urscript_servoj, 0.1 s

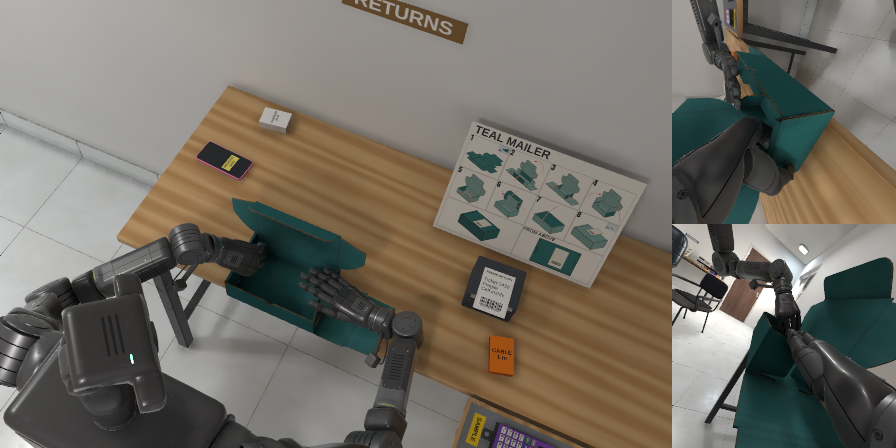R joints 31 27 -30 62 112 -73 -88, 473 -124 806, -1 59 -81, 15 80 58, 28, tips 49 106 74, 27 144 96, 4 153 102, -18 145 97, -40 123 85. L joints 29 28 -40 103 39 -61 -64, 504 102 840, 64 15 -76, -1 98 18, 6, tips 16 -34 122, 21 -54 123, 4 -55 122, -12 -57 122, -28 -59 110. Torso joints 328. Base. Camera -139 -363 2257, 49 19 -85, 43 -90 5
servoj([0.5497, 0.4743, -0.5187, 1.0735, 1.9477, -1.2791, -1.5402]) # right
rq_move(181) # right
set_thumb([0.049, 0.106, 0.074]) # right
set_index([0.027, 0.144, 0.096]) # right
set_middle([0.004, 0.153, 0.102]) # right
set_ring([-0.018, 0.145, 0.097]) # right
set_little([-0.040, 0.123, 0.085]) # right
servoj([0.4981, 0.4875, -0.6963, 1.7938, 0.6891, -1.0577, -1.1149]) # left
rq_move(240) # left
set_thumb([0.016, -0.034, 0.122]) # left
set_index([0.021, -0.054, 0.123]) # left
set_middle([0.004, -0.055, 0.122]) # left
set_ring([-0.012, -0.057, 0.122]) # left
set_little([-0.028, -0.059, 0.110]) # left
set_torso([0.328])
set_base([0.000, 0.000, 0.0000])

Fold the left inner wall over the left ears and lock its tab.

servoj([0.5538, 0.4693, -0.5320, 1.0512, 1.9345, -1.2799, -1.5241]) # right
rq_move(177) # right
set_thumb([0.051, 0.104, 0.076]) # right
set_little([-0.042, 0.115, 0.092]) # right
servoj([0.4981, 0.4910, -0.6958, 1.7902, 0.6970, -1.0536, -1.1205]) # left
rq_move(255) # left
set_thumb([0.018, -0.054, 0.115]) # left
set_index([0.020, -0.040, 0.118]) # left
set_middle([0.004, -0.049, 0.121]) # left
set_ring([-0.012, -0.052, 0.122]) # left
set_little([-0.028, -0.054, 0.110]) # left
set_base([0.000, 0.000, -0.0001])
